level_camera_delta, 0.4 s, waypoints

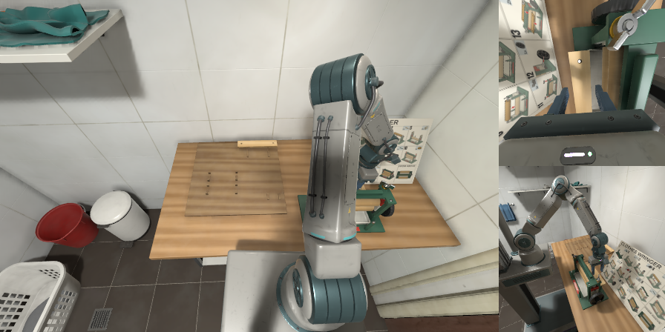R 410 661 440, 0 100 -2, 1 -2 -100, 51. Base. Camera 1567, 0 78 62, 100 0 0

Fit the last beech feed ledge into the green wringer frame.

R480420520500500500500 B500500500
